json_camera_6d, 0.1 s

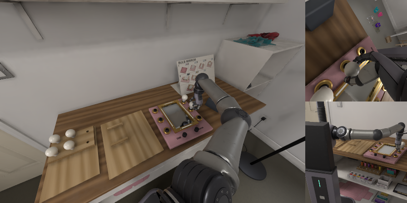R 288 19 728, -26 38 89, 36 89 -28, 46, tips 13 9 105, 21 68 106, 6 68 105, -9 36 47. Base. Head -40 43. Camera 600, 0 -73 -68
{"arm": {"position": [0.288, 0.019, 0.728], "rotation": [0.895, -0.246, 0.371, 0.359, 0.891, -0.277], "gripper": 0.046, "thumb": [0.013, 0.009, 0.105], "index": [0.021, 0.068, 0.106], "middle": [0.006, 0.068, 0.105], "ring": [-0.009, 0.036, 0.047]}, "base": [0.000, 0.000, 0.000], "head": [-0.700, 0.749]}

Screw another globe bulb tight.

{"arm": {"position": [0.288, 0.019, 0.728], "rotation": [0.897, -0.243, 0.368, 0.356, 0.892, -0.279], "gripper": 0.051, "thumb": [0.014, 0.007, 0.105], "index": [0.021, 0.072, 0.106], "middle": [0.006, 0.071, 0.105], "ring": [-0.009, 0.035, 0.051]}, "base": [0.000, 0.000, 0.000], "head": [-0.700, 0.749]}
